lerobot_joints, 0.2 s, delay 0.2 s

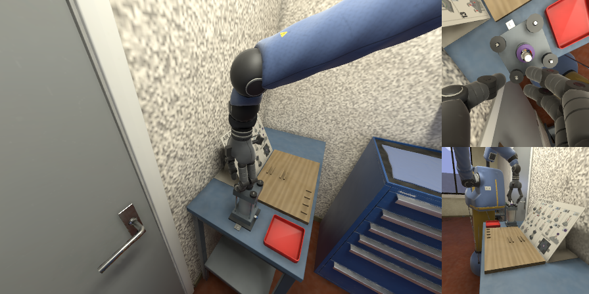R joints 132 17 -112 126 -59 27 -19, 543 37 216, 0 0 -100, -79 -61 0, 28, tips 0 -26 176, 15 25 178, -15 24 178. Torso joints 634. Base. Camera 143 14 619, 81 17 -56, 20 -98 0
{"j1.pos": 131.8, "j2.pos": 16.6, "j3.pos": -112.2, "j4.pos": 126.0, "j5.pos": -59.2, "j6.pos": 26.7, "j7.pos": -18.7, "grip.pos": 18, "thumb_x.pos": 0.0, "thumb_y.pos": -25.9, "thumb_z.pos": 176.3, "index_x.pos": 15.2, "index_y.pos": 24.7, "index_z.pos": 178.0, "middle_x.pos": -15.2, "middle_y.pos": 24.4, "middle_z.pos": 177.9, "t1.pos": 633.8, "forward.pos": 0.0, "left.pos": 0.0, "turn_left.pos": 0.0}

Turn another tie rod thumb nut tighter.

{"j1.pos": 130.7, "j2.pos": 16.3, "j3.pos": -112.6, "j4.pos": 126.1, "j5.pos": -58.9, "j6.pos": 25.3, "j7.pos": -19.0, "grip.pos": 18, "thumb_x.pos": 0.0, "thumb_y.pos": -26.1, "thumb_z.pos": 176.3, "index_x.pos": 15.2, "index_y.pos": 24.8, "index_z.pos": 178.3, "middle_x.pos": -15.2, "middle_y.pos": 25.0, "middle_z.pos": 177.9, "t1.pos": 633.8, "forward.pos": 0.0, "left.pos": 0.0, "turn_left.pos": 0.0}
